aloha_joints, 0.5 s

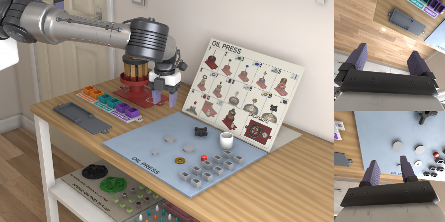R joints 42 91 -67 113 80 -67 24, 350 -513 145, 1 0 -100, 0 -100 0, 48. L joints 98 14 -81 113 101 -97 94, 378 -30 387, 0 0 -100, -12 -99 0, 94. Torso joints 461. Base. Camera -989 -1202 837, 80 41 -44, 46 -89 1
[1.714, 0.236, -1.417, 1.968, 1.771, -1.691, 1.635, 1.00, 0.741, 1.584, -1.171, 1.975, 1.400, -1.168, 0.424, 0.51, 0.461, 0.000, 0.000, 0.000]

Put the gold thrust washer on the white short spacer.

[1.714, 0.236, -1.417, 1.968, 1.771, -1.692, 1.635, 1.00, 0.595, 1.744, -1.344, 1.879, 1.478, -0.818, 0.189, 0.51, 0.461, 0.000, 0.000, 0.000]
